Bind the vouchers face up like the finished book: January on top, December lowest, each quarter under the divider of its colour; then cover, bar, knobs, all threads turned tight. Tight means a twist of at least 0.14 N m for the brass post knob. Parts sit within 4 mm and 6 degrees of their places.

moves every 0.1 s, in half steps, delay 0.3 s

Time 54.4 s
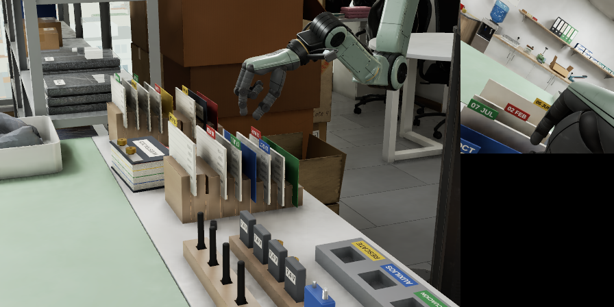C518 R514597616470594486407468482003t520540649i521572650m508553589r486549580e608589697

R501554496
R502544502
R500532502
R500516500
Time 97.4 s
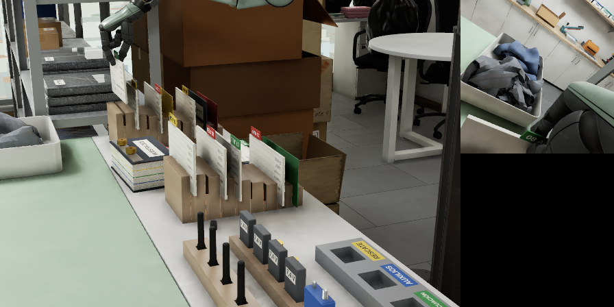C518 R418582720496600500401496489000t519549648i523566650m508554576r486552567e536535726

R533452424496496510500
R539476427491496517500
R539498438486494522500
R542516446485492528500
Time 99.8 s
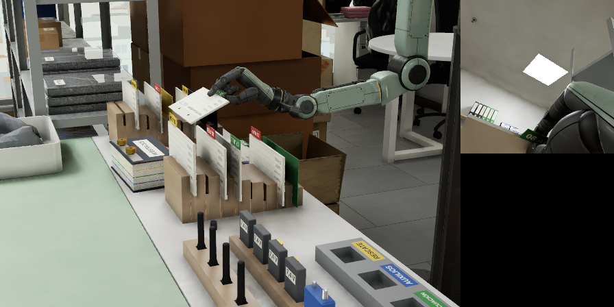C518 R493604680410527466466407515000t520549648i523566650m508554576r486552567e630595724

R546530504498500512500
R534522504499500508500
R520514503499500504500
hold
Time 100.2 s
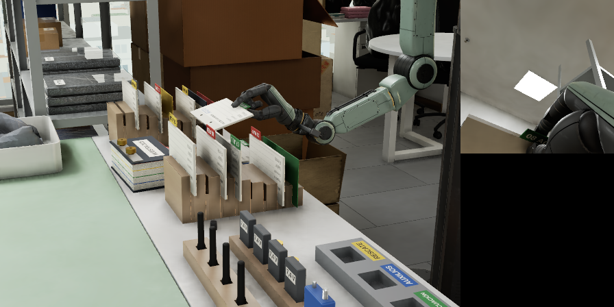C518 R507612682407513466480404519000t520549648i523566650m508554576r486552567e636595726

Rt508535482i507465480
hold
hold
R500506500
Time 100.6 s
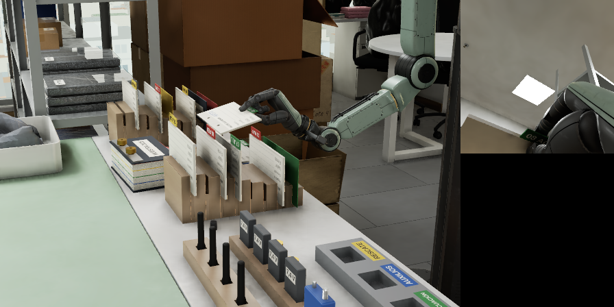C518 R511614682406510466482404519000t520549648i523566650m508554576r486552567e637595727

R502516500501502496500
R502520500
R500516500
R498512500
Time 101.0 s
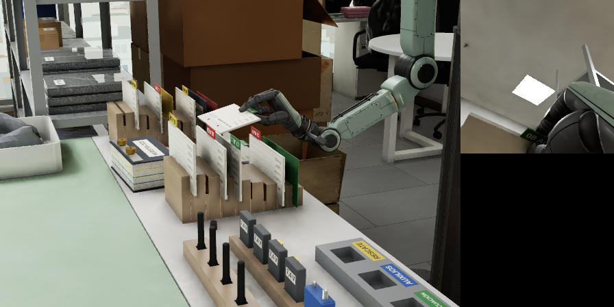C518 R511615682406511467482404519000t520549648i522566649m508554576r486552567e636595726

R500510500
R500510500
R500512500
R500526500
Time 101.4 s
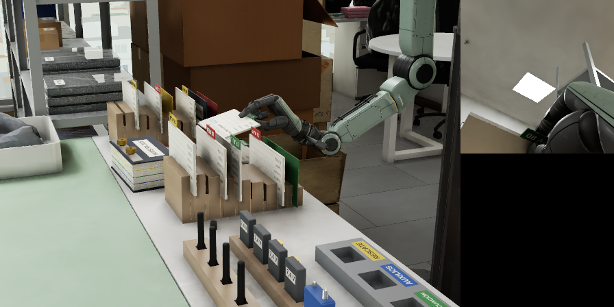C518 R511619682406512467481404519000t520549648i522566649m508554576r486552567e635595726

R500542502
R500546500
R500538500
R500522500
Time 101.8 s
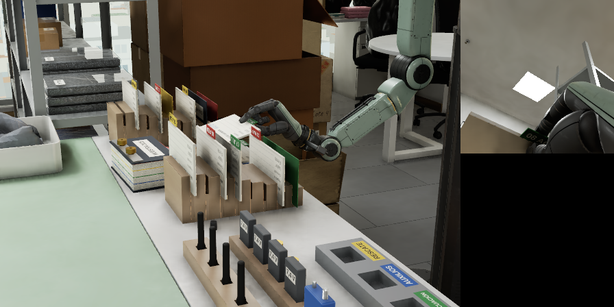C518 R511623683406512467481404519000t520549648i522566649m508554576r486552567e633595725

hold
hold
R500504500500500498500t507530486i506469485
R500506500t503513495i502487495
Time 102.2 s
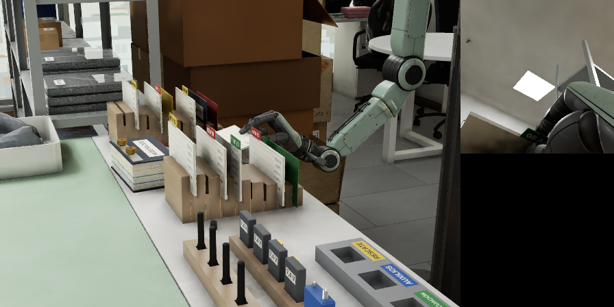C518 R511630683406512467481404519000t520549648i522566649m508554576r486552567e627595723

R500506500t500499500i500501500
R500506500
R500506500
R502506500t501500500i500500499
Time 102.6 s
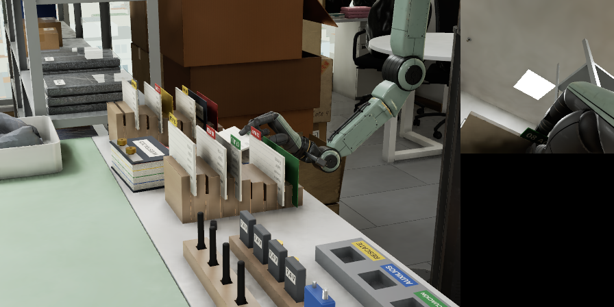C518 R511631683406513467480404519000t519549648i522567650m508554576r486552567e627595723

R517502507t501499500i500502500
R533492512t501498500i500503500
R533470510t500498499i499503500
R518446501500498498500i499501500
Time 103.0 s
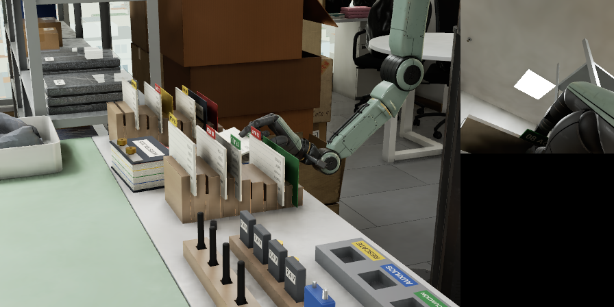C518 R511632683406513467480404519000t519546648i522568649m508554576r486552567e625595722

R493434479501492492500t500499499i500499500
R473432459502486486500
R465434445505482481500t501503499
R466440439506480477500t502504499
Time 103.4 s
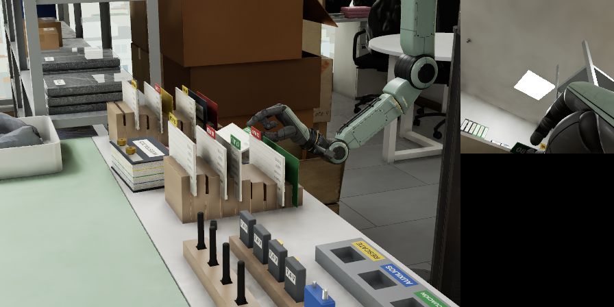C518 R516624684407515466478404518001t519542648i521571650m508554576r486552567e636595726

R468448436506480475500t502504499
R470454436507482473500m500500501r500500501
R472460438509484471500t500498501i500501500m500498504r500498506
R476464439509486471500m500499509r500497508
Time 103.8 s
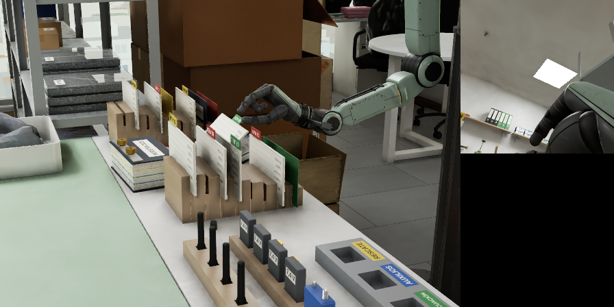C518 R509611671416531455461409510000t519543647i522570650m508554576r486552567e642594729

R478468437507486473500t499497502m500500506r500497508
R481468434507488471500t500498501i500501500m500500504r500499506
R479470434509492469500m500500503r500500504
R477470431508494467500i499501501r500500503
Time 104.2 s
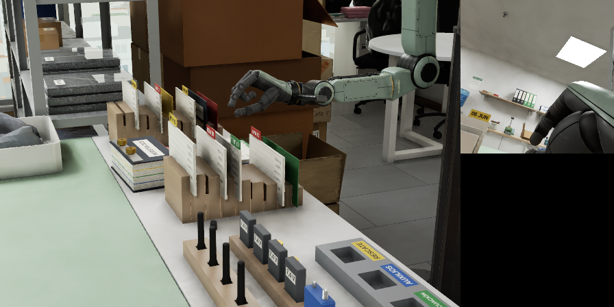C518 R504603657431550448442419499000t520542648i522571650m508552582r486549574e638595728

R480470430508496465500m500500503
R482472428508498465500m500500503
R482474428508500463500
R482478428508502463500m500500502
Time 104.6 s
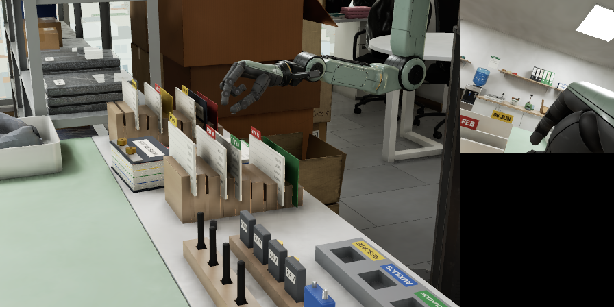C518 R501598642448568448425435490002t520541649i521572650m508552586r486548579e627595722

R484484428510504463500
R485492431510506463500
R487502433508506465500
R489522443507506469500
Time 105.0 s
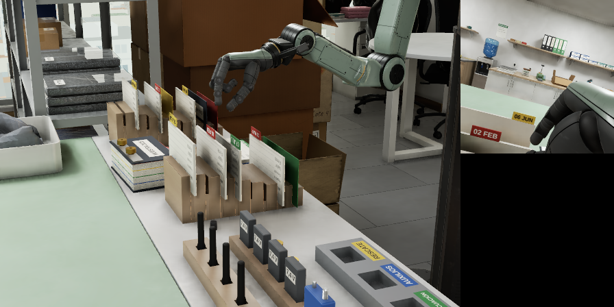C518 R498593626469583453410459488002t520541649i521572651m508552589r487548579e609592709

R493548460506506477500
R498562477504504487500
R501562492
R500550500
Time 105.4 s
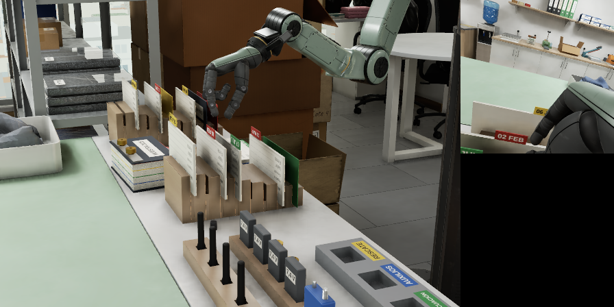C518 R496596612488591460402483491002t520541649i521572651m508552589r487548579e594585695

R500538502
R500524502
R500510502
hold
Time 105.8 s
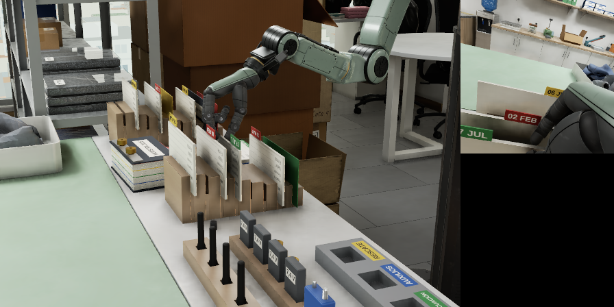C518 R496609610492592462401487491002t520541649i521572651m508552589r487548579e593584693

hold
Rt500501500i501496499
Rt500505500i501493500
hold
Rt500505500i501495500
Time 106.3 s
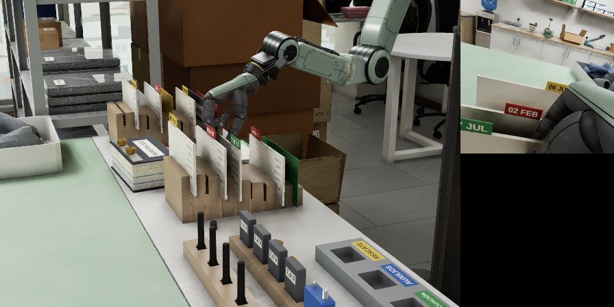C518 R496611611491592461401487491002t520541649i521572651m508552589r487548579e594584694

R500498500t499500500
R500484500t501514495i502484494m500500499r500500499
R500466500t503528488i505470486m500500496r500500496
R500460500t506539480i508462478
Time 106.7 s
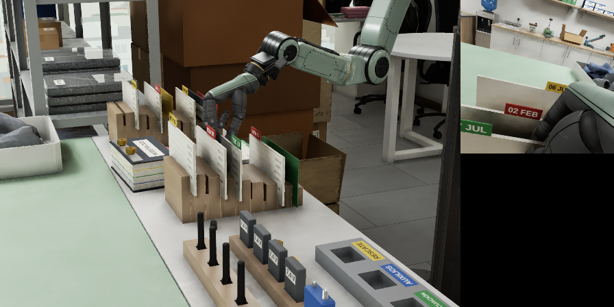C518 R496611611491592461401487491000t520545649i522566651m508552589r487548579e594584694

R500464500t507537481i508463479m500500496r500500496
R500478500t509536482i508462479m500500496r500500497
Rm500500496r500500497
Rt511535483m500500496r500501497
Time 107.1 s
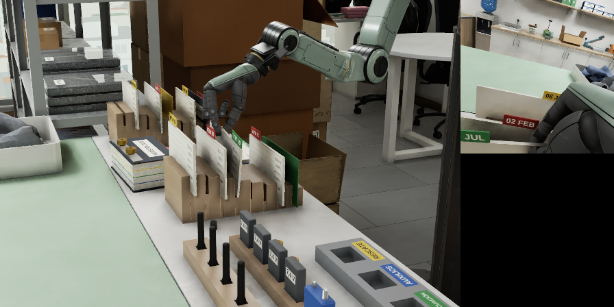C518 R496605611491592461401487492000t516548647i523564650m508552586r487548576e593584693

Rm500500496r500501497
R500502500
R500512500t512535482m500500497r500501497
R500524500
